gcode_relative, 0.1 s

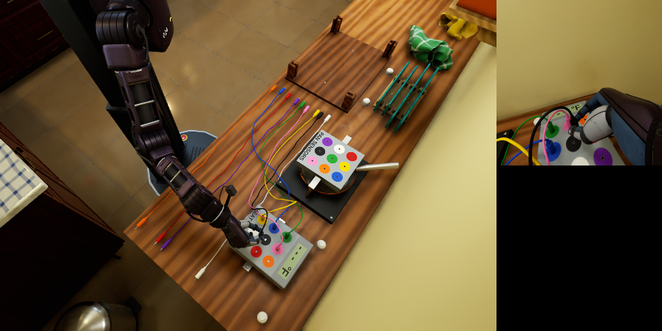R 472 -561 137, 68 26 -69, 37 -93 1, 2, tips 13 29 104, 13 50 105, 5 37 55, -8 35 49, -18 34 45. Base. Camera 476 -764 942, -7 46 -89, 99 12 -2

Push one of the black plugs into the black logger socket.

G91 G1 X3.6 Y0.6 Z-7.8 A0.1 B-0.6 C-0.4 S0.0
